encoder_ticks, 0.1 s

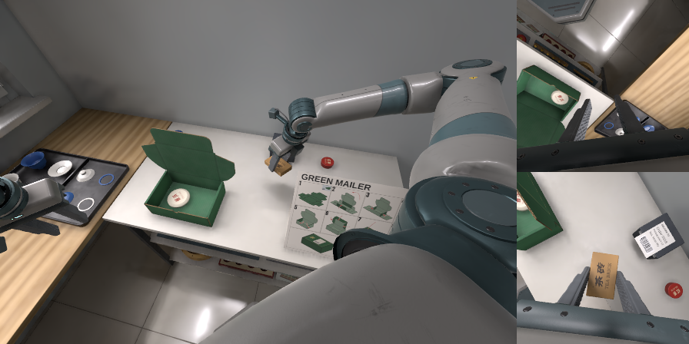R joints 76 72 -99 124 61 -65 -127, 509 -385 185, 25 3 -97, 11 -99 0, 55. L joints 88 48 -94 125 -109 83 -102, 559 218 296, 26 0 -97, 0 100 0, 50. Torso joints 827. Base. Head -33 52. Camera 119 -42 785, 52 -34 -78, -55 -84 0
2911,2865,923,3458,2744,1311,602,55,3053,2599,979,3470,809,2992,886,50,827,0,0,2048,1672,2634

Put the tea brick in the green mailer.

2898,2823,918,3539,2705,1307,578,47,3053,2600,980,3469,810,2992,885,50,827,0,0,2048,1673,2634
